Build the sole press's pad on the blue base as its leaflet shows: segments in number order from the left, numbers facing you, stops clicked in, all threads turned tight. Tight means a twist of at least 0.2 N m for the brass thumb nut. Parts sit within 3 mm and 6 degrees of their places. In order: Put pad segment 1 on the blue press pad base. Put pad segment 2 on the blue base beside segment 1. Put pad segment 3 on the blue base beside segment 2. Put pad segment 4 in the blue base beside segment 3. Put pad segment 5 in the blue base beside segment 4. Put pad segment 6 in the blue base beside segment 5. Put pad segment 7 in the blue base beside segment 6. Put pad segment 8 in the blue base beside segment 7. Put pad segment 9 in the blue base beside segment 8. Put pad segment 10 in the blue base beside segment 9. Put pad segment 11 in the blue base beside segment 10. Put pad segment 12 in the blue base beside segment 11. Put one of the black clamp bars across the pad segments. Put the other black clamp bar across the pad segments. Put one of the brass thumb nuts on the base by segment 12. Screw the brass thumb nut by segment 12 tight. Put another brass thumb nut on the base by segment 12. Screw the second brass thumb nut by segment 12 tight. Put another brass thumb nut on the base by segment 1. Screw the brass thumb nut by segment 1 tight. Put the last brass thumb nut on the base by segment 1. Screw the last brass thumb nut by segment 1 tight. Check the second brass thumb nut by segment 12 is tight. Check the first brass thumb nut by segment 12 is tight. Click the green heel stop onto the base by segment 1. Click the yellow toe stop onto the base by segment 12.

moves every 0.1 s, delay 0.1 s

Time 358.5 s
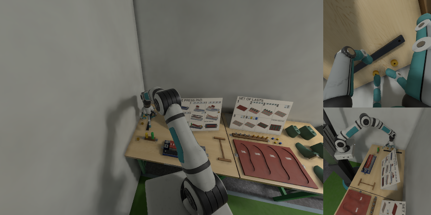C543 R473692421500600500401500511043t500470633i612463629m517524633r483524633l387464629e510576342

R503520522
R503519521501500500500
R503519519
R502518512
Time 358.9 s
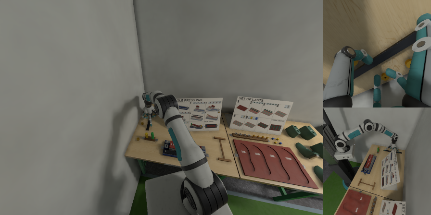C543 R474701431500600499401500511043t500470633i612463629m517524633r483524633l387464629e510590349

R502515504
R501508500
hold
hold
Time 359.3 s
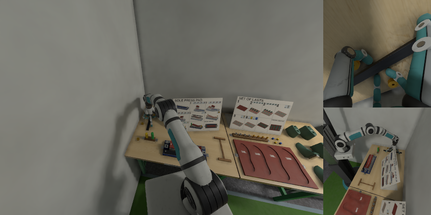C543 R475708434500600500401500511043t500470633i612463629m517524633r483523633l387464629e510597351

Rt500502500m499498500r501498500
Rt500506500m497496500r503496500
Rt500509500m495493500r505493500
Rt500511500m493491500r507491500
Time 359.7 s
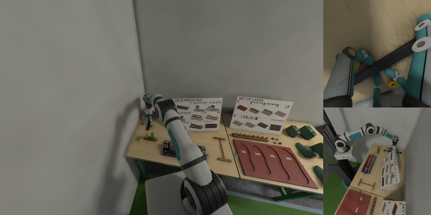C543 R475708435500600500401500511037t500474633i612463629m516521633r484521633l387464629e510597351

Rt500511500m493490500r507490500
Rt500500499m499500499r501499499l500500501
R501501499t500504494i498501502m498497495r502496495l502500502
R501503499t500511488i496502504m495492489r505492489l505501504
